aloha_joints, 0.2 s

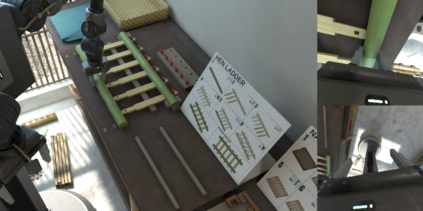R joints 120 17 -95 130 -74 24 -154, 373 -100 423, 0 0 -100, 0 -100 0, 110. L joints 6 90 -102 113 6 -22 -127, 46 549 31, 0 -1 -100, -56 -83 1, 40. Torso joints 920. Base. Camera 818 -300 1092, -32 59 -74, 88 48 0
[0.109, 1.578, -1.776, 1.967, 0.101, -0.382, -2.209, 0.36, 2.096, 0.290, -1.655, 2.274, -1.284, 0.425, -2.687, 1.00, 0.920, 0.000, 0.000, 0.000]

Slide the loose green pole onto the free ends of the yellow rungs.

[0.127, 1.590, -1.752, 1.929, 0.056, -0.337, -2.190, 0.00, 2.096, 0.289, -1.655, 2.272, -1.284, 0.425, -2.688, 1.00, 0.920, 0.000, 0.000, 0.000]
